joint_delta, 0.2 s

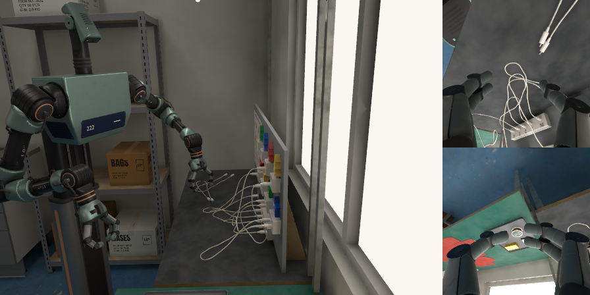R joints -30 13 138 8 -85 -81, 333 -261 177, 37 0 -93, 0 100 0, 22, tips 0 -20 129, 12 19 131, -12 19 131. L joints -38 63 118 47 -53 -90, 322 399 116, 23 -8 -97, 46 89 4, 79, tips 0 48 146, 12 -48 147, -12 -48 147. Torso joints 846. Base. Camera 1073 -916 740, -42 87 -27, 90 43 -3

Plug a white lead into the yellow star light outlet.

R500501500500500501501t500500500i500500500m500500500 L524504391591516255501t500501500i500500501m500500500
